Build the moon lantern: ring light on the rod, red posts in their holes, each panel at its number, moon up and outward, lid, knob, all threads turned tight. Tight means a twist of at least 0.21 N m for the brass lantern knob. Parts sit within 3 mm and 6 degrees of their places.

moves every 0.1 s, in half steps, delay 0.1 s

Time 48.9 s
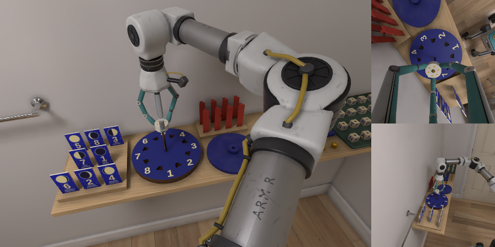C540 R473611386497600508425503434037t500476699i522513699m478513699e536543316

R498602498e509538508
R498596498
R498586498
R498564498
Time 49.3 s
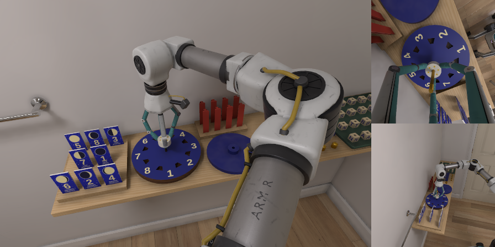C540 R473628386497600508425503434037t500476699i522513699m478513699e538549317

R499542496
R499522496
hold
hold
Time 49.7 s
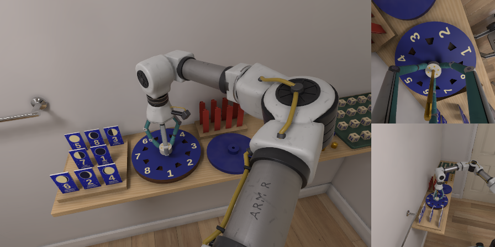C540 R473636386497600508425503434037t500476699i522513699m478513699e538553318

hold
R498496498t500512497i481490494m518489494
hold
Rt500506498i490495497m509495497
R498498498t500501500i501500500m500501500
